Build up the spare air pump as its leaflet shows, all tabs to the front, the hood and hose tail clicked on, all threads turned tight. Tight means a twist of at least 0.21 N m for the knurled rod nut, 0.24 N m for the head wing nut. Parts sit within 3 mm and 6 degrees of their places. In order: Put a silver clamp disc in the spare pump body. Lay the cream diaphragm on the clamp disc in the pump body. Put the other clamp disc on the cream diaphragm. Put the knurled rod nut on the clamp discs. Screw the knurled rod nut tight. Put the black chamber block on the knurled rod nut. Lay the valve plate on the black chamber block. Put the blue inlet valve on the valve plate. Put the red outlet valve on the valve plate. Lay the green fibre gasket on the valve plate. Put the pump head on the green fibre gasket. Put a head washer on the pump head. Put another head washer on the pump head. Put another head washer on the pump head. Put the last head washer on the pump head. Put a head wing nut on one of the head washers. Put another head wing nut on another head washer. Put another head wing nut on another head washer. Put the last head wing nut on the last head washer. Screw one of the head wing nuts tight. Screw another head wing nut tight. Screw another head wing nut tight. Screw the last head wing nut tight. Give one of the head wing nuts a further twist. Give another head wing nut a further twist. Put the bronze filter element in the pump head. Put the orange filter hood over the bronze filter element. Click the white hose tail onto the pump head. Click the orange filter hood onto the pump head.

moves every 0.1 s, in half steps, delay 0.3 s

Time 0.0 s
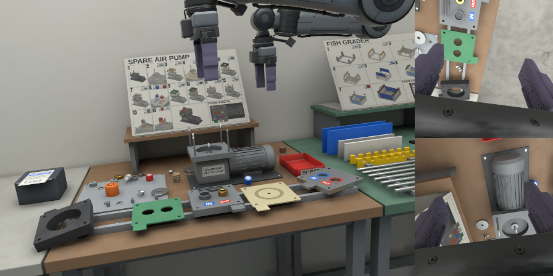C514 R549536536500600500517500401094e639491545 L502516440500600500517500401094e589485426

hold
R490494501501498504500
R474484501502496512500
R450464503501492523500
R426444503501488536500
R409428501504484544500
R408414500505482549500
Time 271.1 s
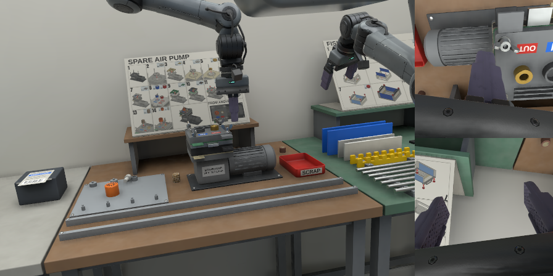C514 R611537545498579561409523466094e624530430 L520555505500600500400500509000e453458500

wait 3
L500506503
L500514503501500502500
L498516501
L499510496
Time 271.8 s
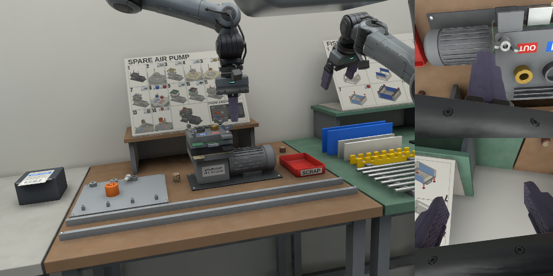C514 R611537545498579561409523466094e623530430 L520555506500600500400500509000e452458500

L496504474
L495502454
L492502451
L491502458
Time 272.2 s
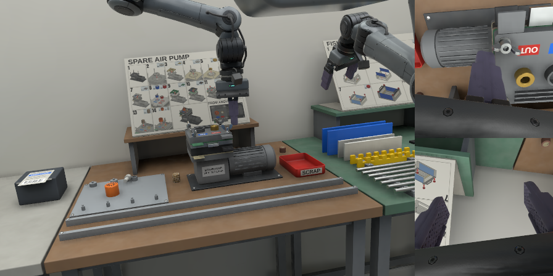C514 R611537545498579561409523466094e623530430 L519557506499600500400499509000e453460500

L488500476
L480500488
L463500497e466490479
L449500504e457484471
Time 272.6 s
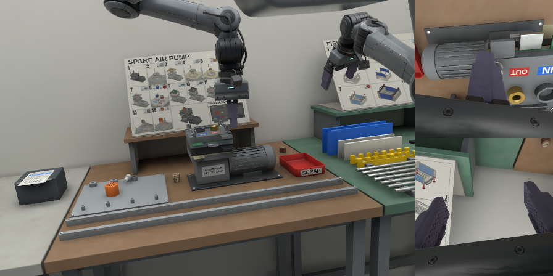C514 R611537545498579561409523466094e623530430 L518558497499600501400499509000e451462498

L454500511
L472500519
L491500536
L503500553
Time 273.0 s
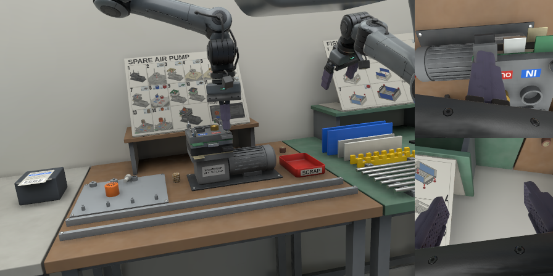C514 R611537545498579561409523466094e623530429 L513558495500600501400500509000e444460494

L507500552
L510498539
L514500522
L520500512
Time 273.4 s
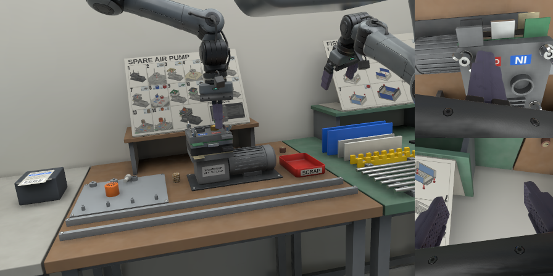C514 R611537545498579561409523466094e624530429 L507558502499600500400499509000e442459493

L537500503
L549500495e541506526
L546500489e535502523
L530500482
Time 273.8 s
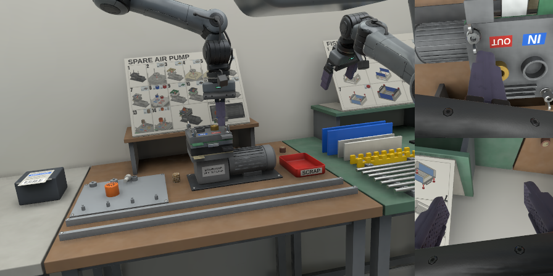C514 R611537545498579561409523466094e624530430 L510558508499600500400499509000e446459495

L509500464
L497500447
L490500448
L489502459
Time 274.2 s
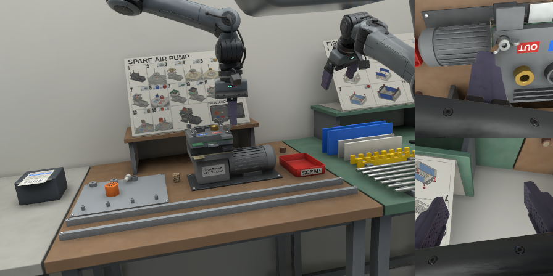C514 R611537545498579561409523466094e624530429 L519558506499600501400499509000e453460500

L488502476
L480500488
L463500497
L449500504
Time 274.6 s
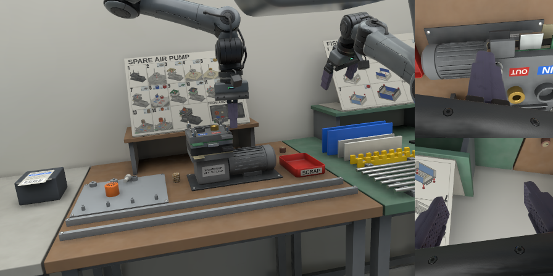C514 R611537545498579561409523466094e623530429 L518558496499600501400499509000e451462498

L454500511e464484476
L472500519
L491500536
L503500553
